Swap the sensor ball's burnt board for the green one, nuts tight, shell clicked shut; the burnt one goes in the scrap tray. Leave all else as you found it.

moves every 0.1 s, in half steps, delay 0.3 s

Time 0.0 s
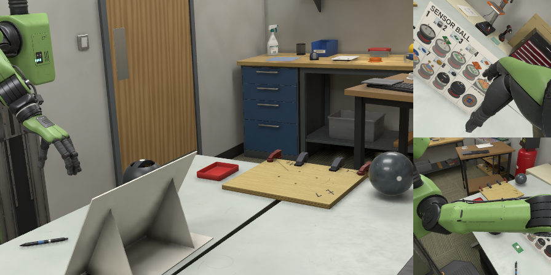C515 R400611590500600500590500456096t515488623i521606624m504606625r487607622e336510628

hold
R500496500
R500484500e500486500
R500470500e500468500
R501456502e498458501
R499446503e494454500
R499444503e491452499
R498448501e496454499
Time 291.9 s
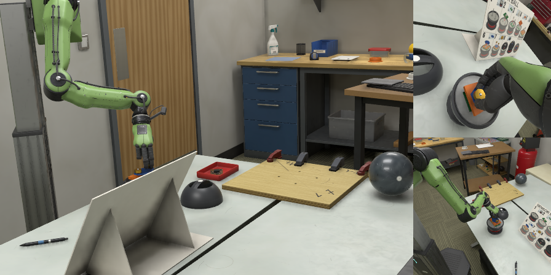C515 R444648705499600505499505400017t514529624i524562625m506561624r490541557e371577716

R501498502483566489500t502507499i500496499m500498500
R500498500490536495500t500499500i500499500m500499500r500500501
R501498496501496502500t500498500i500501500m500501500
R502498495513454508500t501497500i500503500m500502500
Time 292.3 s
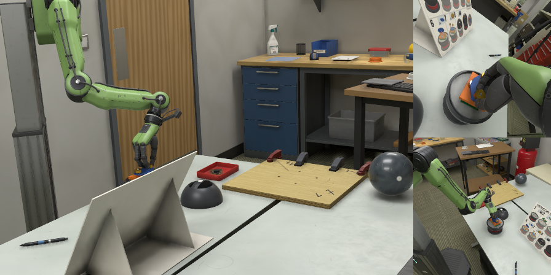C515 R444648705503600494436498423017t513530624i524562625m506562624r490542556e386581726

R502500495519424510500t501497500i500504500m500504500
R501500496518408509500t501496500i500506500m500505500r500499502
R501500496511398502500t501498500m500505500r500499505
R500500500507392495500t501499500r500499505
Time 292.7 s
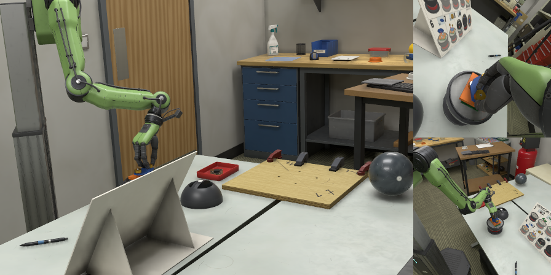C515 R444647705501600498447499415022t513527624i524564626m506564625r490542557e387581726

R499500503504388492500r500499506
R499500503499384492500
R499500504494382494500r500500503
R500502506486384496500r500500502
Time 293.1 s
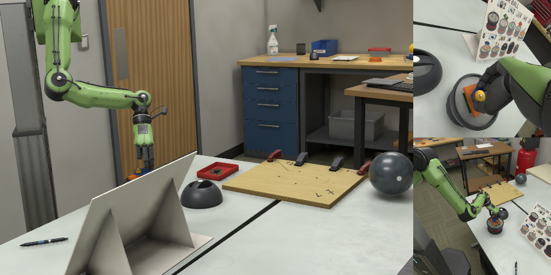C515 R444647704498600505530505405030t514524624i524570626m506570625r490541562e368575712

R500502506480390498500t501504501i500494500m500496501
R498502505474398499500
R496502506467406497500t500505500i500494500m500495500
R496502506464414496500t500506500i500496500m500495500
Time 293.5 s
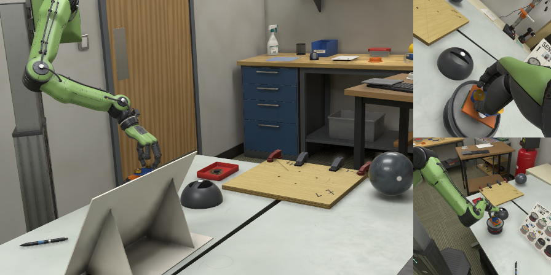C515 R444647705500600494591497460029t515525624i524568626m506569625r490540566e359564702

R496504501471436495500t499505499i499497499m500497499
R497504497484466497500t500509497i499496498m500496498r500500497
R502504495503504501500t500514495i499493497m500494496
R506502492520544503500r500500497
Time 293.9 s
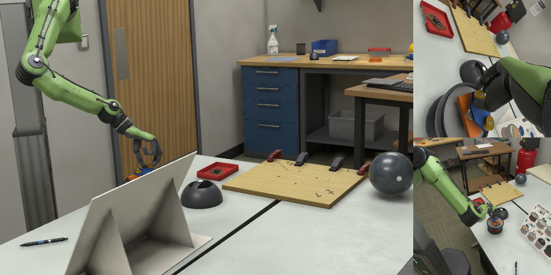C515 R444647706511596475598493517020t516529625i524563626m506564626r490540566e357560699

R506500492534576505500m499494498r500500497
R506500492537592504500r500500497
R505500490532602501500r500500497
R503500490526610501500t500508498i499496499m500496499r500500497
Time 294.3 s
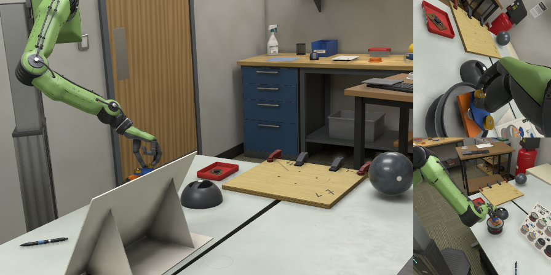C515 R444647706506598483600493496017t516530624i524562625m507563624r490540562e357561699

R502500493520614502500t500510498i499495499
R500500494511616502500t500512497m500496499r500501498
R501500496506616506500t501514496i499494499r500501498
R501500496500616511500t501515496
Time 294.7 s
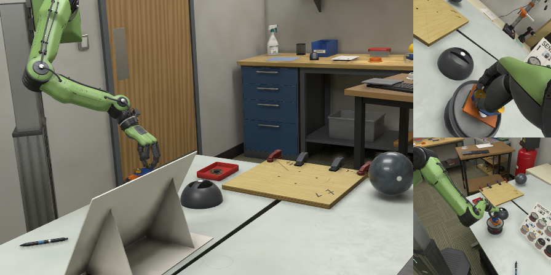C515 R444648705500600501574501433018t516529624i524562625m506563624r490540559e360566704

R499498498494610508500r499501499
R497498499491604503500t502515496i499496499
R496500501486596496500
R496500501482588491500i498495498m500495498r500501499
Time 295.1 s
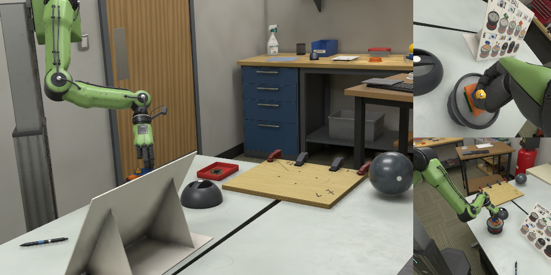C515 R445648705499600505499505400017t515529624i524560625m506563625r490541557e372577716

R496500501484566491500t501507498i499497499m500497499r500501500
R496500501489534493500t500499500i500499500m500499500r500499500
R498500501495512498500t500498500i501501500m500501500r500499501
Rt500497500i500502500m500503500
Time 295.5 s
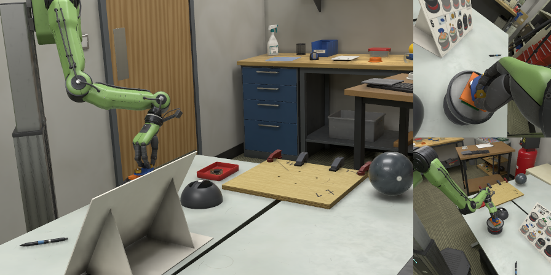C515 R445648705503600494436498423017t514530624i524561625m506563625r489543556e387581726

R500500500500500500500t500497500i500504500m500504500
Rt500495500i500507500m500505500r500499502
Rt500497500i500506500r500499505
R500498500t501499500r500499505
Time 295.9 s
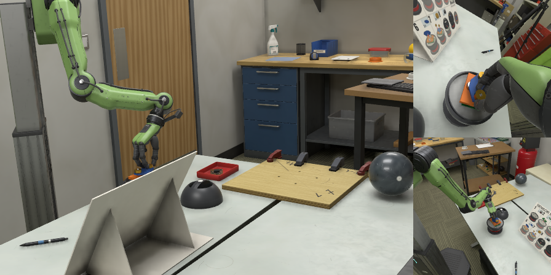C515 R444648705504599491429497430022t514527624i524563625m506565625r489542557e390581728

R499498498505482502500r501499506
R501498496513452508500
R501500496519424510500r500500503
R501500497518408509500
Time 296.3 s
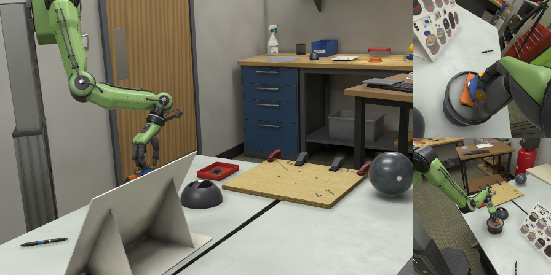C515 R444648705504600491430497429031t515524624i524569625m506569625r490541562e390581727

R501500497512398504500r500500501
R500500500507392495500
R499500503503388490500
R499500504499384492500
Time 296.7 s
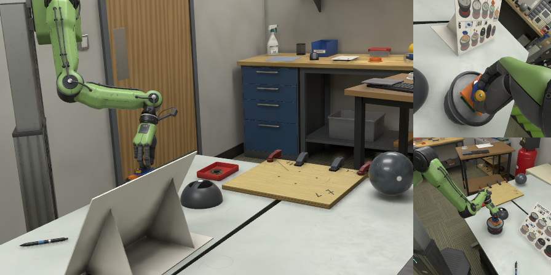C515 R444647705498600504480503402030t515524624i524569625m506569625r490540565e380580721

R499500504492384494500
R499500504486386496500
R500502506480390498500t500505500i499495500m500496500
R500502506472396499500
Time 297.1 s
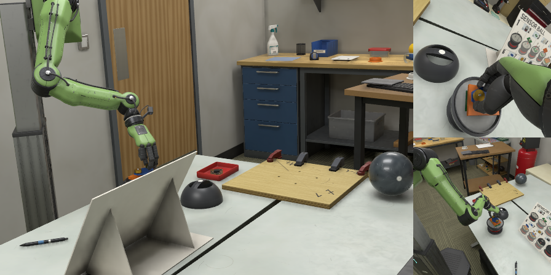C515 R444647705499600503559503420030t515524624i524569625m506569625r490540566e364572709

R498502505467406497500t500505500i500495500m500496500
R495500504464414496500t500504500i500495500m500495500
R494502502471436495500t500501500i500499500m501500500
R497502499484466497500t500507498i499497499m500498499r500500499
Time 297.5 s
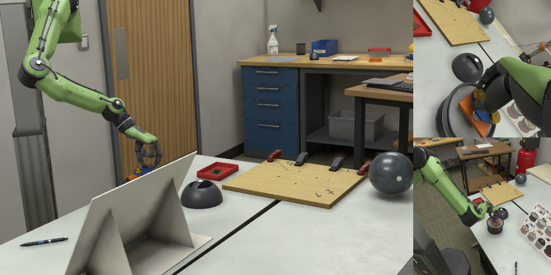C515 R444647706505598483600494495022t516528624i524565625m506566625r490540566e357561700

R501502497502506499500t500514495i499494497m500495497r500500497
R504502494522546503500t500518494i499491497m499492497
R506500494533574503500r500500497
R506500492537592502500t500517495i499491498m500492498r500500497
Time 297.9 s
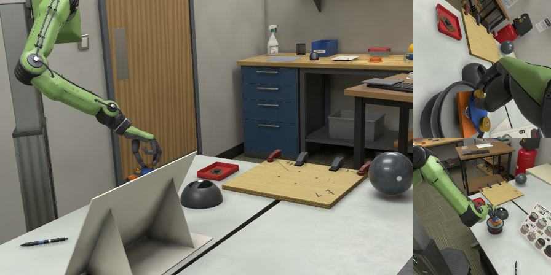C515 R444647706514595473597493525019t517530624i523563625m506564625r490540565e356559698

R506500492532602501500
R504500492526608501500r500500497
R502500493520614502500t501518494
R500500494514618504500i498493498r500501497
